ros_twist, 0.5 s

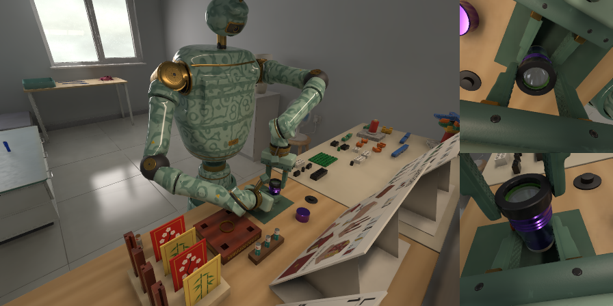R 433 -46 26, -4 93 -37, 100 4 0, 37. L 433 -44 82, 0 0 -100, -97 -25 0, 48. Base. Camera 825 -609 533, -67 59 -45, 66 76 1

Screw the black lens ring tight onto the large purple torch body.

right_twist: {linear: {x: 0.000, y: 0.000, z: 0.000}, angular: {x: 0.00, y: 0.00, z: 0.00}}
right_gripper: {position: 0.027}
left_twist: {linear: {x: -0.003, y: 0.000, z: 0.000}, angular: {x: -0.02, y: 0.01, z: -1.92}}
left_gripper: {position: 0.038}
cmd_vel: {linear: {x: 0.000, y: 0.000}, angular: {z: 0.000}}
